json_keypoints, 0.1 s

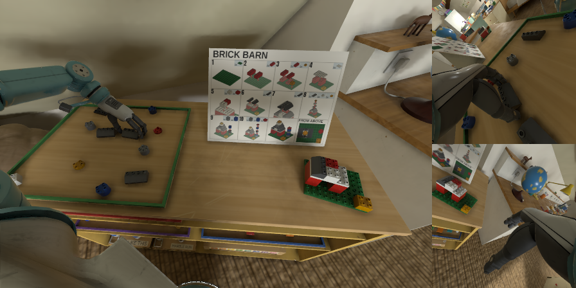R 455 -355 199, 0 0 -100, 100 0 0, 96, tips 15 -12 123, 21 106 124, 4 106 125. L 430 540 21, 0 0 -100, -34 94 0, 73, tips 15 -2 125, 24 -92 126, 6 -90 125. Base. Head 32 49. Camera 230 41 455, 56 35 -76, 53 -85 0
{"right": {"points": [455.3, -354.6, 318.7, 397.3, -354.6, 198.7, 513.3, -354.6, 198.7], "thumb": [15.0, -12.0, 123.1], "index": [21.2, 105.6, 124.3], "middle": [4.1, 106.3, 125.3]}, "left": {"points": [430.8, 540.6, 141.3, 414.7, 584.1, 21.2, 446.2, 496.2, 21.4], "thumb": [15.0, -2.5, 124.5], "index": [23.6, -91.7, 125.7], "middle": [6.4, -90.0, 125.4]}, "base": [0.0, 0.0, 0.000], "head": [0.559, 0.856]}

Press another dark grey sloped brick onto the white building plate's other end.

{"left": {"points": [430.9, 540.7, 139.9, 416.1, 580.9, 19.8, 445.2, 499.7, 20.0], "thumb": [15.0, -6.5, 124.5], "index": [23.7, -88.6, 125.7], "middle": [6.4, -85.0, 125.4]}}
